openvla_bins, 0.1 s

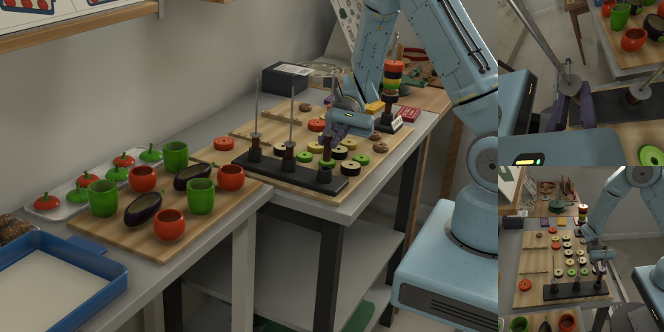R 164 -56 1274, -50 66 -56, -85 -25 47, 17. Camera 636, 2 -90 -45

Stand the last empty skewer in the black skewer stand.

127 131 130 128 128 128 0
